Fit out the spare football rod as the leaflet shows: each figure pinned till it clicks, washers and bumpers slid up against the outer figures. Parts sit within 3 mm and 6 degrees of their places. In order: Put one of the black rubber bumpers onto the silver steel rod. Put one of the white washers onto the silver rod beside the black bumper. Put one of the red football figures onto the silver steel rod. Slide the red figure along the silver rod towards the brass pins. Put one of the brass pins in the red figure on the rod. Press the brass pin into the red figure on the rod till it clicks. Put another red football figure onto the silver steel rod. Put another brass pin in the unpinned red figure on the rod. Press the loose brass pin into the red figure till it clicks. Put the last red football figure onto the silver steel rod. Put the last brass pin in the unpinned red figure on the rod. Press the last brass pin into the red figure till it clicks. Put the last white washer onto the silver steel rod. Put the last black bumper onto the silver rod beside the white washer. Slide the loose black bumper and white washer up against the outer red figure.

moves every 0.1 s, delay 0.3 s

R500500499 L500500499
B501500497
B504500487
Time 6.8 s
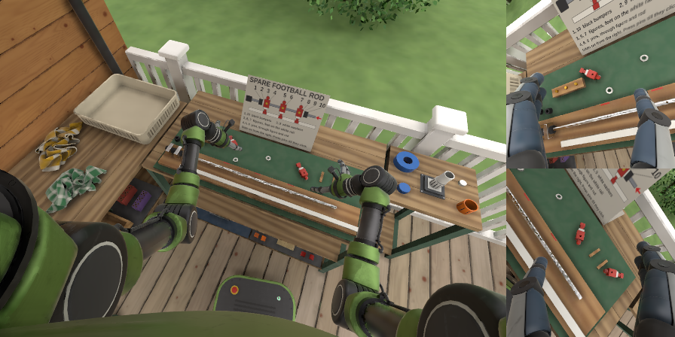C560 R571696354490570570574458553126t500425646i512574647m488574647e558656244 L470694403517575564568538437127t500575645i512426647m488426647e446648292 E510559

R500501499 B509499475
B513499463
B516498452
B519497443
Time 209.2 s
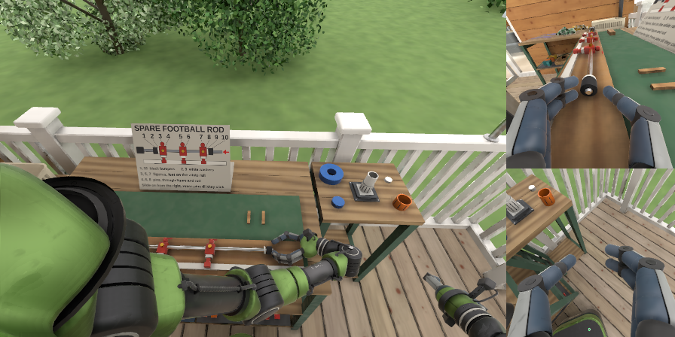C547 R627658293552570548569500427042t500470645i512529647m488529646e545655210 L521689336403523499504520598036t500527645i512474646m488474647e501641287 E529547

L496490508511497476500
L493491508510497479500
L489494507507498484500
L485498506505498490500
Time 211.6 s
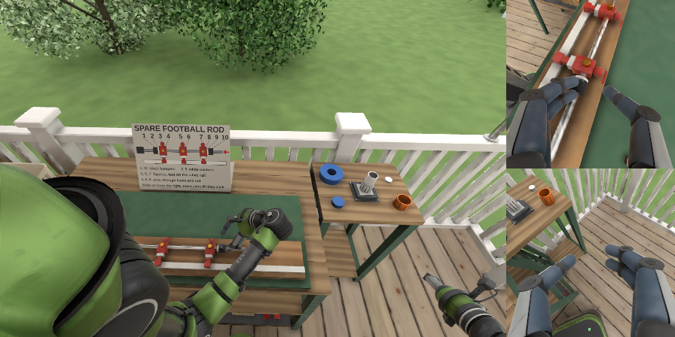C547 R627658293552570549569500427042t500470645i512529647m488529646e546655210 L473684343431570484477501597037t500527645i512474646m488473647e459655271 E529547

Lm500502499
hold
hold
hold
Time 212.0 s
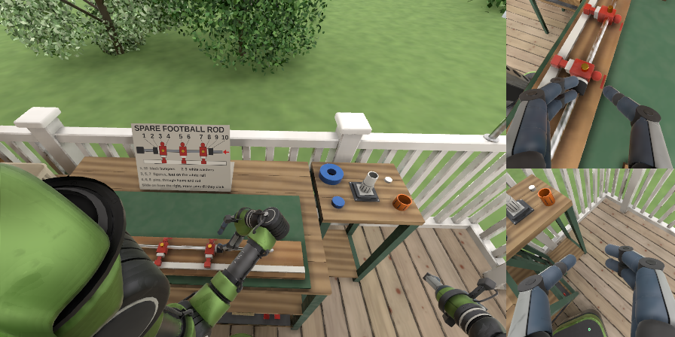C547 R627658293552570549569500427042t500470645i512529647m488529646e546655210 L472684343431570483477500597037t500527645i512474646m488473647e458655270 E529547

Lm500501500
hold
hold
hold
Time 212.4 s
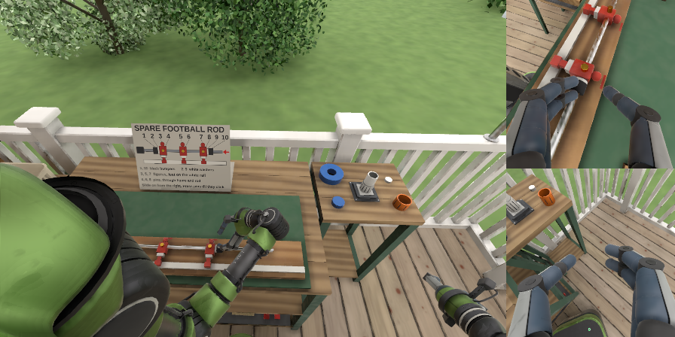C547 R627658293552570549569500427042t500470645i512529647m488529646e546655210 L472684343431570484477500597036t500527645i512474646m488474646e458655270 E529547

L502499499
L505497499
L510489498500501498500
L514480497500502497500m500499500
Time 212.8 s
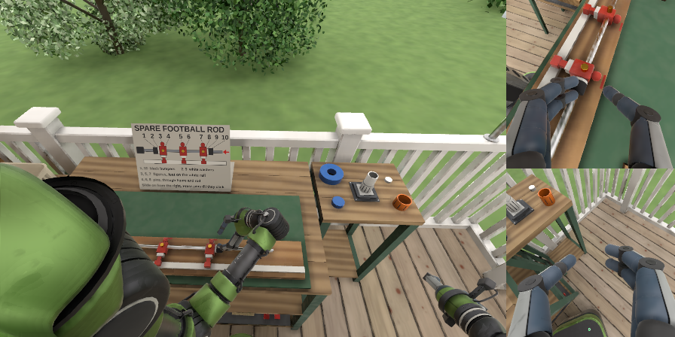C547 R627658293552570549569500427042t500470645i512529647m488529646e546655210 L472684343431570484477500597036t500527645i512474646m488474646e458655270 E529547

L516467496501503495500
L517457495502504493500
L516451494502505491500
L515451493501506491500
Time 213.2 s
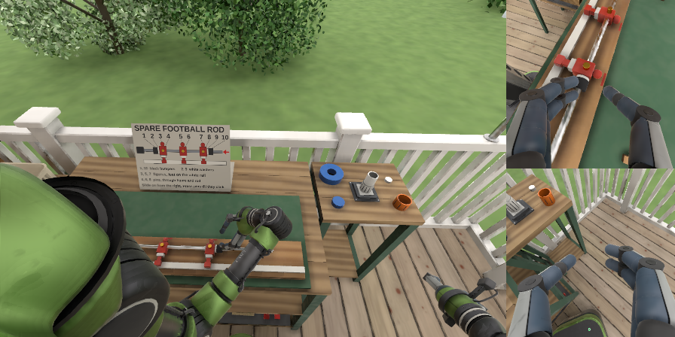C547 R628658293552570548569500427042t500470645i512529647m488529646e546655210 L475680342432572485478500598036t500527645i512474646m488475646e460655272 E529547

L512459494501505493500
L509470495501504495500
L505483497
hold
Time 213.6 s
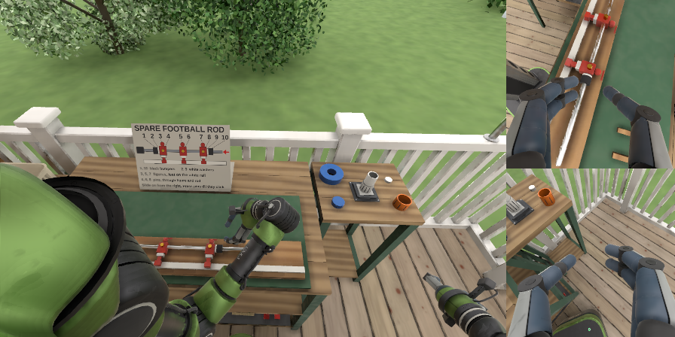C547 R627658293552570549569500427042t500470645i512529647m488529646e546655210 L481664341439579490484500599036t500527645i512474646m488474646e462655274 E529547

hold
hold
hold
hold
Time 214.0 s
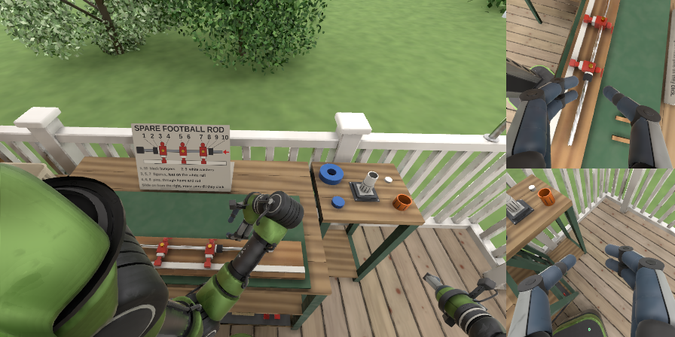C547 R627658293552570549569500427042t500470645i512529647m488529646e546655210 L483658340441581493487499599036t500527645i512474646m488474646e463654275 E529547

hold
hold
hold
hold
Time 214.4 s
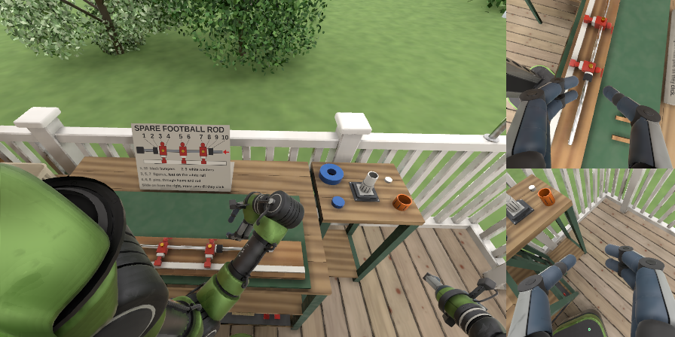C547 R627658293552570549569500427042t500470645i512529647m488529646e546655210 L483658340441580492487500599036t500527645i512474646m488474646e463654275 E529547

hold
hold
hold
hold
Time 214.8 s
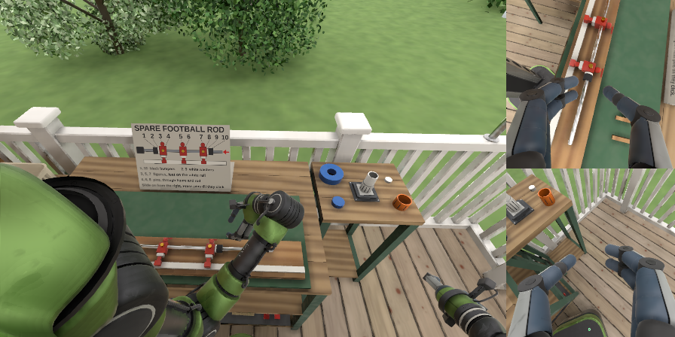C547 R627658293552570549569500427042t500470645i512529647m488529646e546655210 L483658340441580492487500599036t500527645i512474646m488474646e463654275 E529547

done
